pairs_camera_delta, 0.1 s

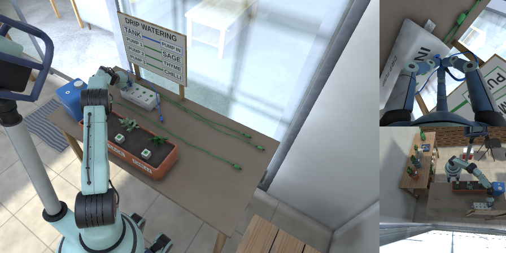R -357 -258 1485, 27 -3 96, 28 -95 -11, 10, tips 0 -15 145, 11 0 143, -12 3 144. Base. Camera 1855, 0 -64 -77

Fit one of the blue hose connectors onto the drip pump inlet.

position x=+0 y=+1 z=+2 rotation rx=-0.2 ry=+0.0 rz=+0.0 grip=-10 thumb thumb_x=+0 thumb_y=+2 thumb_z=-1 index index_x=-18 index_y=-3 index_z=-10 middle middle_x=+17 middle_y=-6 middle_z=-10 | base forward=+0 left=+0 turn_left=+0.0
